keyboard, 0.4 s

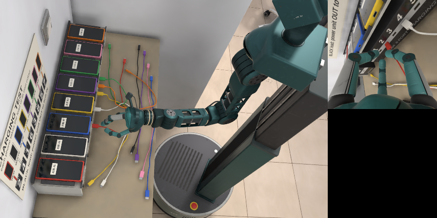R -35 1134 527, -88 47 -8, 47 88 7, 18, tips 0 -18 152, 15 8 152, -15 9 152. Base. Camera 1228, 15 87 47, 99 -17 0

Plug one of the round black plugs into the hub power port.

> d13 r2 s10 i1 q8 j2
